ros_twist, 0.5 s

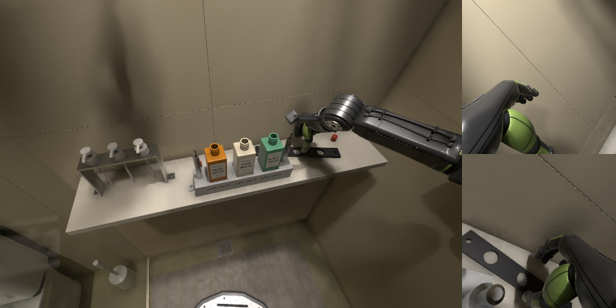R 580 -207 59, 2 -1 -100, 100 6 2, 56, tips 15 11 124, 23 82 126, 6 82 125, -10 40 66, -21 39 59. L 423 124 652, 25 -4 -97, -95 16 -25, 96, tips 15 12 123, 21 -106 124, 4 -106 125, -13 -107 122, -28 -104 102. Base. Head 2 49. Camera 102 3 530, 66 2 -75, 4 -100 0

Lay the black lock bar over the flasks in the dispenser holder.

right_twist: {linear: {x: 0.000, y: 0.000, z: -0.003}, angular: {x: 0.01, y: 0.02, z: -0.04}}
right_gripper: {position: 0.056}
right_thumb: {thumb_x: 0.000, thumb_y: 0.000, thumb_z: 0.000}
right_index: {index_x: 0.000, index_y: 0.000, index_z: 0.000}
right_middle: {middle_x: 0.000, middle_y: 0.000, middle_z: 0.000}
right_ring: {ring_x: 0.000, ring_y: 0.000, ring_z: 0.000}
right_little: {little_x: 0.000, little_y: 0.000, little_z: 0.000}
left_twist: {linear: {x: -0.001, y: -0.001, z: 0.000}, angular: {x: 0.00, y: 0.00, z: 0.00}}
left_gripper: {position: 0.096}
left_thumb: {thumb_x: 0.000, thumb_y: 0.000, thumb_z: 0.000}
left_index: {index_x: 0.000, index_y: 0.000, index_z: 0.000}
left_middle: {middle_x: 0.000, middle_y: 0.000, middle_z: 0.000}
left_ring: {ring_x: 0.000, ring_y: 0.000, ring_z: 0.000}
left_little: {little_x: 0.000, little_y: 0.000, little_z: 0.000}
cmd_vel: {linear: {x: 0.000, y: 0.000}, angular: {z: 0.000}}
head: {pan: 0.00, tilt: 0.00}
